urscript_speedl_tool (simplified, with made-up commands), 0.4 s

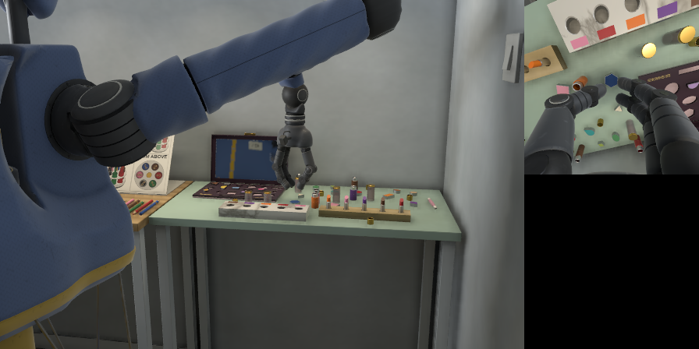R 93 388 1500, 0 100 0, -83 0 55, 16, tips 0 -20 177, 15 19 178, -15 19 178. Base. Camera 459, 0 24 97, 100 1 0

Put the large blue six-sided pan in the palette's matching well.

speedl(in_tool([-0.001, 0.002, 0.034, -0.01, 0.00, 0.00]), a=5)
rq_move(227)
set_thumb([0.000, 0.000, 0.000])
set_index([0.000, 0.000, 0.000])
set_middle([0.000, 0.000, 0.000])
set_base([0.000, 0.000, 0.000])
